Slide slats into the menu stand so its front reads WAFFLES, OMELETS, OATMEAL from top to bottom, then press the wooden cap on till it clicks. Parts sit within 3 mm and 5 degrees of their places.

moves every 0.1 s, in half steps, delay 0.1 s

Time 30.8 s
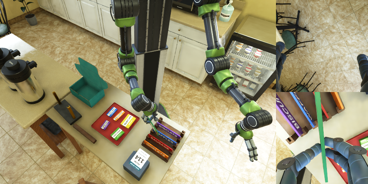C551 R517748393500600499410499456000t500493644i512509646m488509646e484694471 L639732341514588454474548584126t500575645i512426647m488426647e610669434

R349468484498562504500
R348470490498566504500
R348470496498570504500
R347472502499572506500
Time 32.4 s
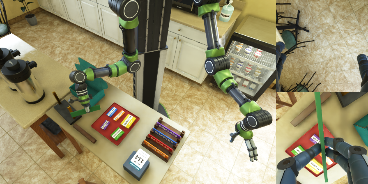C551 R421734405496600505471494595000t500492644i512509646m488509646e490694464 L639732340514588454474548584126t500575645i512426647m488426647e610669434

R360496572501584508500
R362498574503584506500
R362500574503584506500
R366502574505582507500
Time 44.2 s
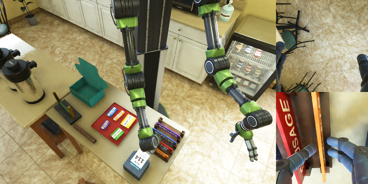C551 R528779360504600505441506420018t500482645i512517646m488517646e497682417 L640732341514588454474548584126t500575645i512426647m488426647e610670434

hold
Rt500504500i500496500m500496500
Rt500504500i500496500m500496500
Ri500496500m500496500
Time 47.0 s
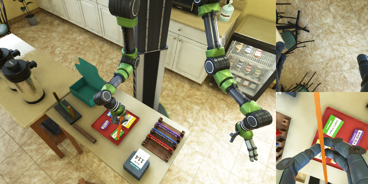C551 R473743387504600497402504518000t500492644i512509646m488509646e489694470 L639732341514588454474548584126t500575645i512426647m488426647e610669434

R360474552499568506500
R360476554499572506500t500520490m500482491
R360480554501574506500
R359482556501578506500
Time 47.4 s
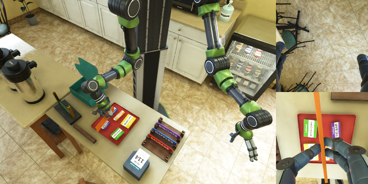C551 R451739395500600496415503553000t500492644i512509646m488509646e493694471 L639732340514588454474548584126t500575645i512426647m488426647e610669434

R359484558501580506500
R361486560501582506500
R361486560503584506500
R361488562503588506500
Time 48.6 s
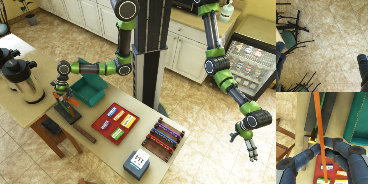C551 R385734424495600508542495591000t500492644i512509646m488509646e478694460 L639732340514588454474548584126t500575645i512426647m488426647e610669434

R418508538504554504500
R449506525502534502500
R474502515502518502500t500519490i500481490
R491498507
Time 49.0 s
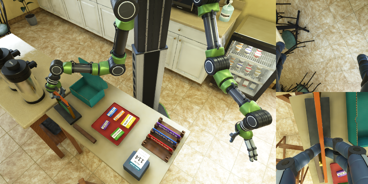C551 R373736430497599511566494575000t500492644i512509646m488509646e469693458 L639732340514588454474548584126t500575645i512426647m488426647e610669434

hold
hold
hold
hold
hold
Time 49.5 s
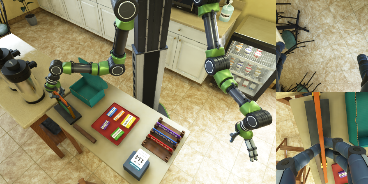C551 R372736430497599512568494573000t500492644i512508646m488509646e468693458 L639732340514588454474548584126t500575645i512426647m488426647e610669434

R502498504
hold
R504498504
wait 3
R500508502
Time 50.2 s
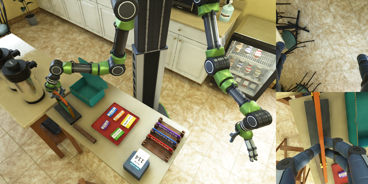C551 R372736431497599512568494573000t500492644i512508646m488509646e469693458 L639732340514588454474548584126t500575645i512426647m488426647e610669434

R500518502498502500500
R500526502
R502528502
R504524500498500498500
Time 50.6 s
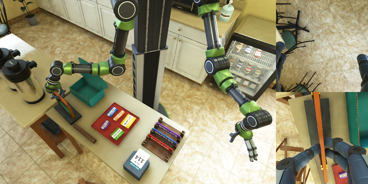C551 R372738431497599511568494573000t500492644i512508646m488509646e469693458 L639732340514588454474548584126t500575645i512426647m488426647e610669434

R504520498496500496500
R502518500493500491500
R498518504489500491500
R499514506491500491500
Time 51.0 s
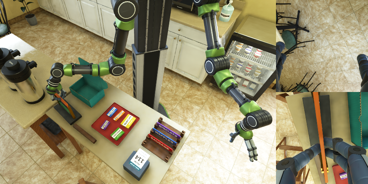C551 R372742430499600509568494573000t500492644i512508646m488509646e468693458 L639732340514588454474548584126t500575645i512426647m488426647e610669434

hold
R500502502
hold
Rt500519491m500481491
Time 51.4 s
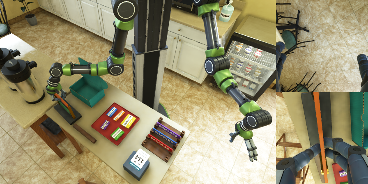C551 R372744431503600506568494573000t500492644i512508646m488509646e467692458 L639732341514588454474548584126t500575645i512426647m488426647e610669434

R502498502
R502510502
R502530502
R502552502
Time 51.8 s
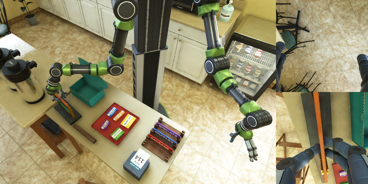C551 R372744431503600506568494573000t500491644i512508646m488508646e466692458 L639732340514588454474548584126t500575645i512426647m488426647e610669434

R500568502
R500576504
R500576504498500500500
R502566504
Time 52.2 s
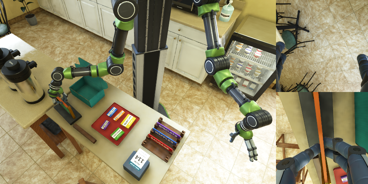C551 R372754431504600506568493573000t500491644i512508646m488509646e466692458 L639732340514588454474548584126t500575645i512426647m488426647e610669434

R502550504
R502532504
hold
hold
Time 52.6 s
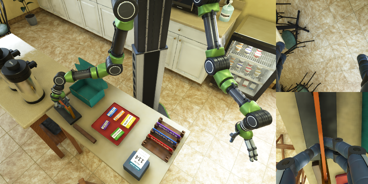C551 R372763431504600505568494573000t500491644i512508646m488508646e465692458 L639732340514588454474548584126t500575645i512426647m488426647e610669434

R502500502
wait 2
Rt500510496i500490496m500490496
R500498502t500501500i500499500m500499500
R500496502t500499500i500501500m500501500
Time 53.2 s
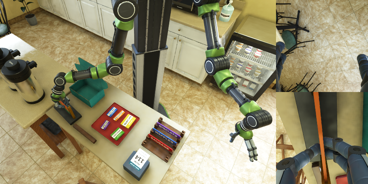C551 R372764431504600505568494573000t500491644i512508646m488509646e465692458 L639732340514588454474548584126t500575645i512426647m488426647e610669434

Rt500497500i500503500m500503500
R502494502t500497499i500504499m500504499
R502490502t500494500i500506500m500506500
R502476502t500494500i500506500m500506500
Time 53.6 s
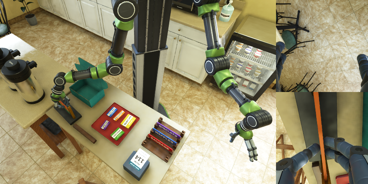C551 R372764431504600505568494573007t500488644i512512646m488512646e465692458 L639732340514588454474548584126t500575645i512426647m488426647e610669434

R502456502t500495501
R510424499500494500500
R521400494500486500500
R546392485498468500500
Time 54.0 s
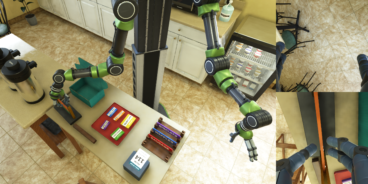C551 R372756430503600505567494574018t500482645i512517646m488517646e466692458 L639732340514588454474548584126t500575645i512426647m488426647e610669434

R573400473498450502500
R602426464496430502500
R619450456496418500500
R632478451494410499500
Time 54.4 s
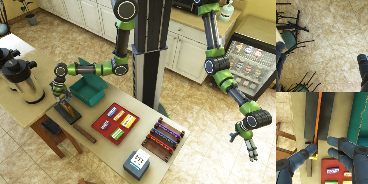C551 R384741426501600504543496590018t500482645i512517646m488517646e473693459 L639732340514588454474548584126t500575645i512426647m488426647e610669434

R636496448494406497500
R638510448494404497500
R638516448494404497500
R638520448494406497500
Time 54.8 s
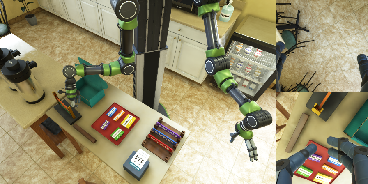C551 R405740417499600502493498600018t500482645i512517646m488517646e484694461 L639732340514588454474548584126t500575645i512426647m488426647e610669434

R638522448494408495500
R638524450494410495500
R638526450495412493500
R638528452497414494500
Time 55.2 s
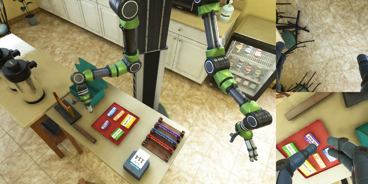C551 R427744408499600500446500584018t500482645i512517646m488517646e492694465 L639732340514588454474548584126t500575645i512426647m488426647e610669434

R638530452496416496500
R638532454498418496500
R639532456498422496500
R641530460498424496500
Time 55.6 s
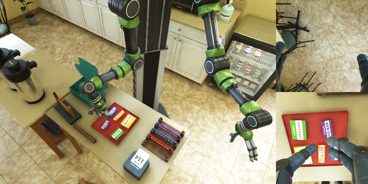C551 R449748400501600499414501551018t500482645i512517646m488517646e494694470 L639732341514588454474548584126t500575645i512426647m488426647e610669434

R643528463498426496500
R642528467498428496500
R644526469498430496500
R644524473498434496500
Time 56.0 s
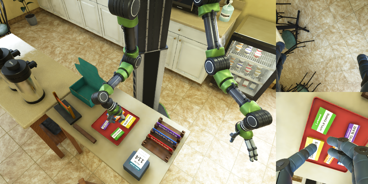C551 R472753393502600500401502512018t500482645i512517646m488517646e492694473 L639732341514588454474548584126t500575645i512426647m488426647e610669434

R645524475500434496500
R645522477500436496500
R647522477500438496500
R647520479500438496500
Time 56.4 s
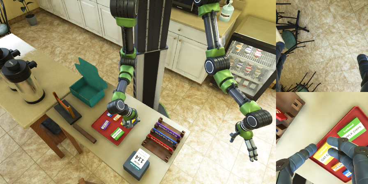C551 R495756388503600501403503476018t500482645i512517646m488517646e487694470 L639732341514588454474548584126t500575645i512426647m488426647e610669434

R649520481500438496500
R649520481500440496500
R649520483500440496500
R645522483500442496500
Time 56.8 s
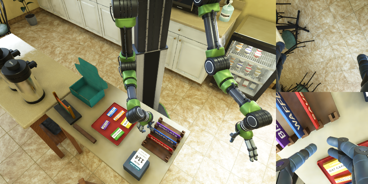C551 R518760385503600503416504445018t500482645i512517646m488517646e486694460 L639732340514588454474548584126t500575645i512426647m488426647e610669434

R636524484500444496500
R612522488502454496500
R585520491502466496500
R551514495500480498500
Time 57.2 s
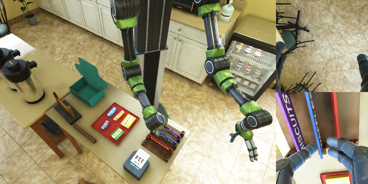C551 R538764381503600505436505424018t500482645i512517646m488517646e492693446 L640732340514588454474548584126t500575645i512426647m488426647e610669434

hold
hold
hold
hold
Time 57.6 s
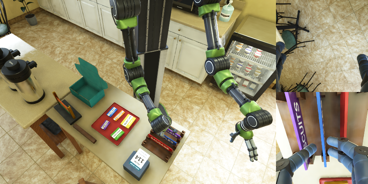C551 R543765381503600505441506420018t500482645i512517646m488517646e495692441 L640732341514588454474548584126t500575645i512426647m488426647e610670434

hold
hold
hold
hold
R498498502
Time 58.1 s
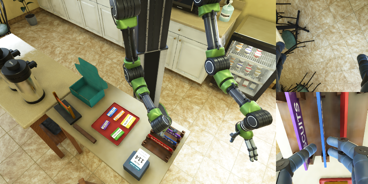C551 R543765381503600505441506420018t500482645i512517646m488517646e495692441 L640732340514588454474548584126t500575645i512426647m488426647e610669434

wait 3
R500520502
R500542502
R498554502500498500500
R498554502
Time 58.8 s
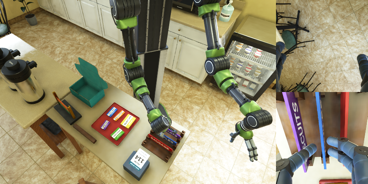C551 R543768381503600505441506420018t500482645i512517646m488517646e496691440 L640732341514588454474548584126t500575645i512426647m488426647e610669434

R498538502
hold
hold
hold
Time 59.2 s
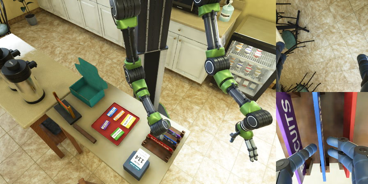C551 R543775381503600505441506419018t500482645i512517646m488517646e497691438 L640732340514588454474548584126t500575645i512426647m488426647e610669434

hold
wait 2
Rt500505500i500496500m500496500
hold
Rt500505500m500496500
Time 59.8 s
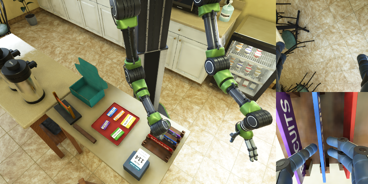C551 R543775381503600505441506419015t500484645i512516646m488516646e497691438 L640732341514588454474548584126t500575645i512426647m488426647e610669434

Rt500505500i500496500m500496500
Rt500505500i500496500m500496500
Rt500505500i500496500m500496500
Rt500505500i500496500m500496500
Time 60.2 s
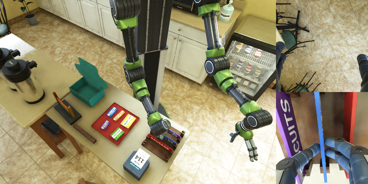C551 R543775381503600505441506419005t500490646i512512646m488512646e497691438 L640732341514588454474548584126t500575645i512426647m488426647e610669434

Rt500501500i500499500m500499500
Rt500510495i500493497m500493497
Rt500518489i500486493m500486493
Rt500524485i500481490m500481490
Rt500522487
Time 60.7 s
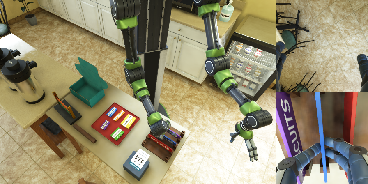C551 R543775381503600505441506419001t500492645i512510646m488510646e497691438 L640732341514588454474548584126t500575645i512426647m488426647e610669434

R500486502i500481491
R498466502
R486448503500508498500
R465438504500518498500
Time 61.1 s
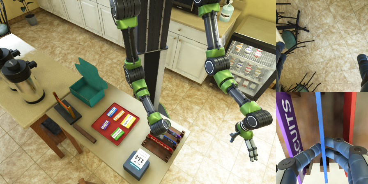C551 R543774381503600505441506419000t500493644i512510646m488510646e496691439 L640732340514588454474548584126t500575645i512426647m488426647e610669434

R433436507500532500500
R403432508500546500500
R379432507500556500500
R366434508500562500500
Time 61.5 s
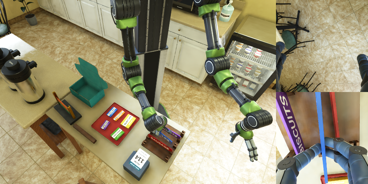C551 R534763381504600504430506429000t500493644i512510646m488510646e491693447 L640732341514588454474548584126t500575645i512426647m488426647e610669434

R360438511500566502500
R358444515500568502500
R355448517500568502500
R355452521500570502500
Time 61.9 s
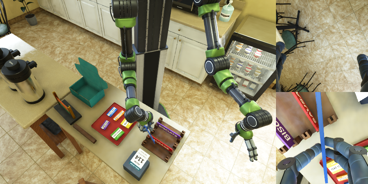C551 R512753383506600502410506458000t500493644i512510646m488510646e486694460 L639732341514588454474548584126t500575645i512426647m488426647e610669434

R353456525500570502500
R352460529500570502500
R352464533500570504500
R352468535500572504500
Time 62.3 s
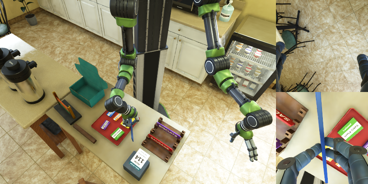C551 R489746386507600500400507495000t500493644i512510646m488510646e488694470 L639732341514588454474548584126t500575645i512426647m488426647e610669434

R351470539500572504500
R351474541500572504500
R353476543500572504500
R353478545502572504500
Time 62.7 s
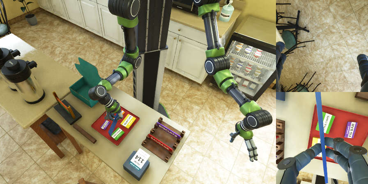C551 R465741392505600497406506534000t500493644i512510646m488510646e492694472 L639732341514588454474548584126t500575645i512426647m488426647e610669434

R352480547502574504500
R352480549502576504500
R352482551502578504500
R354484553501580506500
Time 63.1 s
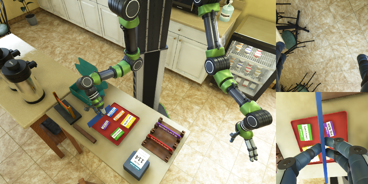C551 R442738399503600496427505569000t500493644i512510646m488510646e493694468 L639732340514588454474548584126t500575645i512426647m488426647e610669434

R353486557503582506500
R355488559503584508500
R357490561505588509500
R359492564507590509500
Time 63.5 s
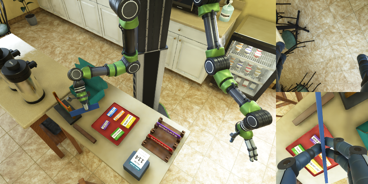C551 R419735408499600497465503593000t500493644i512510646m488510646e489694464 L639732340514588454474548584126t500575645i512426647m488426647e610669434

R358492566507594509500
R358494568509596507500t500520489m500481491
R360496570509596507500
R364500568509594507500
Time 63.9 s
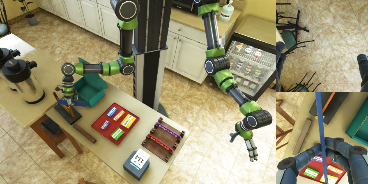C551 R396734418496600502515499599000t500493644i512510646m488510646e482694461 L639732340514588454474548584126t500575645i512426647m488426647e610669434

R379504562510584505500
R402508548508568505500
R432508533506546505500
R462504520504526502500
